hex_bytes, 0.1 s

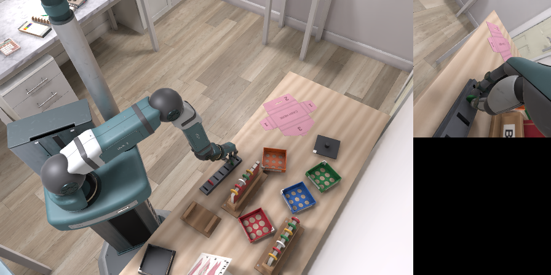R 22 1247 710, 18 98 -11, 68 -4 73, 1, tips 15 39 124, 24 55 125, 6 55 125. Base. Camera 1285, -6 83 56, 100 7 0

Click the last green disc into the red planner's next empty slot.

7FD7FF7DC800800800FE9800800800800800800800800800800800800
